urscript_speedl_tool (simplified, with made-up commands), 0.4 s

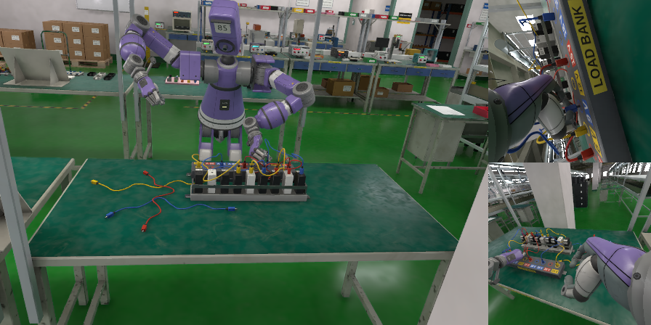R -315 425 1529, 62 77 12, 15 3 -99, 9, tips 17 30 107, 18 64 108, 6 44 74, -10 40 66. L 152 627 1415, 75 46 -48, 56 -5 83, 2, tips 18 -34 106, 18 -57 108, 7 -45 63, -11 -44 55. Base. Camera 692, 3 40 91, 100 -7 0

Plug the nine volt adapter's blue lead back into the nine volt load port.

right: speedl(in_tool([0.000, 0.000, 0.000, 0.00, 0.00, 0.00]), a=5)
right: rq_move(231)
right: set_thumb([0.000, 0.000, 0.000])
right: set_index([0.000, 0.000, 0.000])
right: set_middle([0.000, 0.000, 0.000])
right: set_ring([0.000, 0.000, 0.000])
left: speedl(in_tool([0.010, 0.003, 0.004, 0.00, 0.00, 0.00]), a=5)
left: rq_move(255)
left: set_thumb([0.002, -0.015, -0.008])
left: set_index([0.003, 0.015, -0.010])
left: set_middle([0.000, 0.000, 0.000])
left: set_ring([0.000, 0.000, 0.000])
set_base([0.000, 0.000, 0.000])
